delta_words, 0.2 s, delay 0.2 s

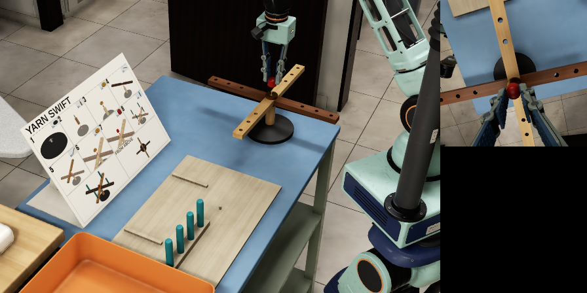R 158 989 1588, 0 100 -1, -89 1 46, 23. Base. Camera 1191, 0 62 79, 100 -1 0

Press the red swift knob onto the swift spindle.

R right 2 down 14 away 6 tipaway 0 close 23 B500500500
